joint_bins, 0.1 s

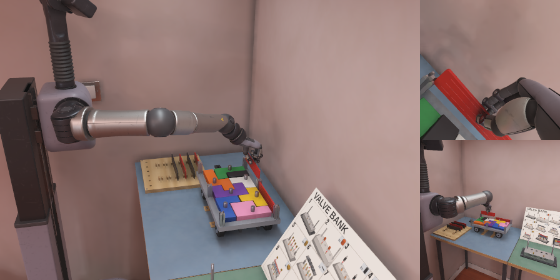R joints 98 25 63 67 -113 -43 60, 687 -96 148, 10 -1 -100, 100 -1 10, 0, tips 13 33 104, 20 45 106, 6 45 106, -8 36 47. Torso joints 820. Base. Camera 232 -1395 873, 20 88 -42, 98 -22 1

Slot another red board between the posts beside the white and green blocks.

127 128 127 128 124 129 131 0 128 128 128 128 128 128 128 128 128 128 128 128 128 128 128 128
